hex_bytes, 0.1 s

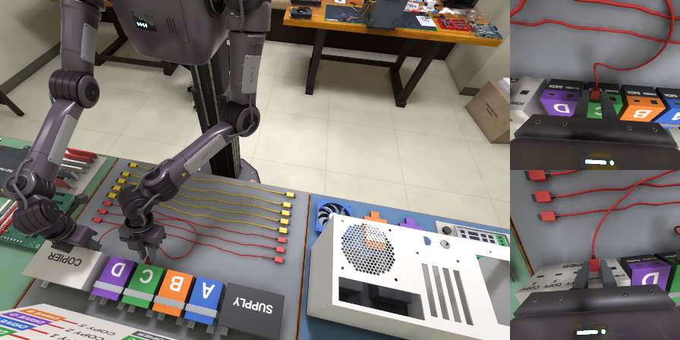R -489 724 226, 7 100 -2, 98 -7 -21, 21. L -312 722 196, -8 92 -38, 98 0 -21, 21. Base. Camera 1540, 1 82 58, 100 -1 0

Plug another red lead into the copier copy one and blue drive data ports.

81C7EE7898027DC871CF47E986F78D7D4800797CF8800800800
